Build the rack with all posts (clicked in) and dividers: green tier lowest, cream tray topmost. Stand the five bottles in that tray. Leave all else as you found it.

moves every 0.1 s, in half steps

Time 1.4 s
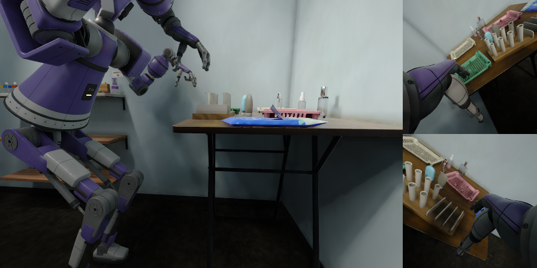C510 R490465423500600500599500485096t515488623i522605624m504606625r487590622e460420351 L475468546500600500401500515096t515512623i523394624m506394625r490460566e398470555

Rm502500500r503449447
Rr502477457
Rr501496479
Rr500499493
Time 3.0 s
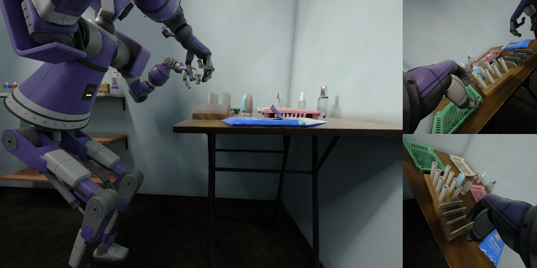C510 R498475423500600500590500543032t515522624i523567626m506570626r490540566e455432339 L490470517533592478419540543043t515483624i524425626m506424625r490460566e399482550

R517520499502462499500t500509500i500495500m500495500 L530508438489522474500t501488498i499507499m500507498r500500498
R517520499502462499500t500503500m500497500 L526506444488520477500t500498500i500502500m500501500r500500499
R517520499500462500500t500504500 L522504454490516480500t500501500i500498500r500500501
R517520499500464500500t500505499i500497499m500496499r500500499 L514504470495510487500r500500501
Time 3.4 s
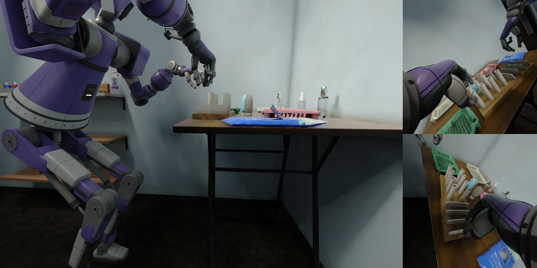C510 R502479422500600500575500566019t515529625i523563626m506564626r490540566e454437337 L496471505544583466434555550036t515478624i523428625m506427625r490460565e402487547

R517520499500462500500t500502500i500500499m500499500r501500500 L505502487
R517520499500462500500i500501500r500500501e503516503 Lm500499500
R517520499500462500500r500500501e504514505
R517522499500462500500
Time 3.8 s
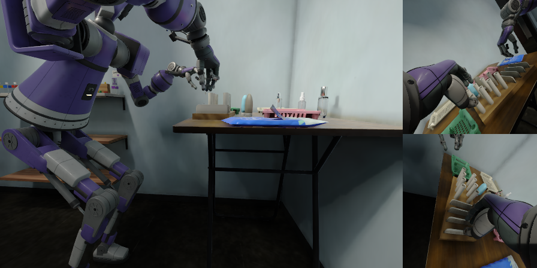C510 R505483422500600500555500583017t515531624i524563625m506562625r490540566e455440338 L497471503545582464436557551040t515480624i524425625m506426625r490460566e402488546

R516522498500462500500
R516520498499462498500
R515520500501462497500
R513524499500468500500
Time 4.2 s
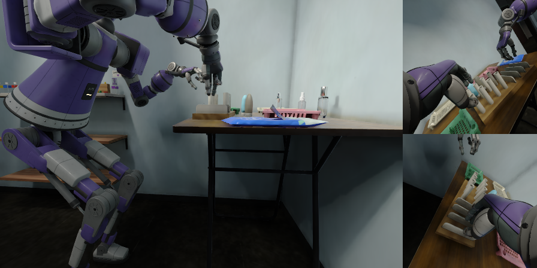C510 R508487422500600500531500595017t515531624i524563626m506562625r490540566e457446341 L497471503545582465436557551040t515480624i524425625m506426625r490460566e402488546

R510530498500478500500
R506526500500488500500
R503516501
R500510500
